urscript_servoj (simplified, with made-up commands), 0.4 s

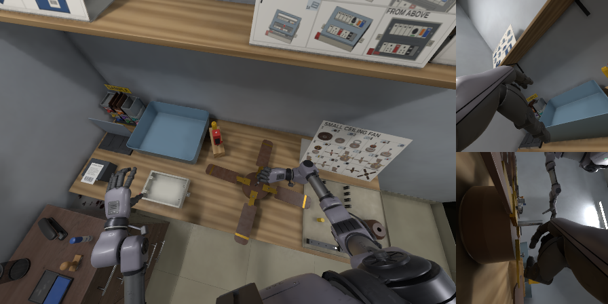R joints -5 29 72 119 -75 -160, 394 -260 91, 72 50 -48, -31 85 43, 8, tips 16 30 108, 22 62 110, 5 44 74, -11 40 66, -27 38 60. L joints -25 17 131 12 -23 4, 448 280 328, 70 -12 -71, -70 12 -71, 96, tips 15 12 123, 26 -105 124, 5 -106 125, -16 -106 122, -40 -102 103. Torso joints 625. Base. Head -18 66. Camera 217 -18 915, 39 -13 -91, -31 -95 0
right: servoj([-0.0851, 0.5053, 1.2529, 2.0744, -1.3029, -2.7859])
right: rq_move(233)
right: set_thumb([0.016, 0.030, 0.108])
right: set_index([0.022, 0.062, 0.110])
right: set_middle([0.005, 0.044, 0.074])
right: set_ring([-0.011, 0.040, 0.066])
right: set_little([-0.027, 0.038, 0.060])
left: servoj([-0.4316, 0.2954, 2.2938, 0.2112, -0.4046, 0.0658])
left: rq_move(0)
left: set_thumb([0.015, 0.012, 0.123])
left: set_index([0.026, -0.105, 0.124])
left: set_middle([0.005, -0.106, 0.125])
left: set_ring([-0.016, -0.106, 0.122])
left: set_little([-0.040, -0.102, 0.103])
set_torso([0.625])
set_base([0.000, 0.000, 0.0000])
set_head([-0.3138, 1.1522])

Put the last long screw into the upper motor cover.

right: servoj([-0.1244, 0.5377, 1.3499, 2.0962, -1.2630, -2.7341])
right: rq_move(234)
right: set_ring([-0.012, 0.040, 0.065])
right: set_little([-0.027, 0.037, 0.060])
set_head([-0.3116, 1.1520])
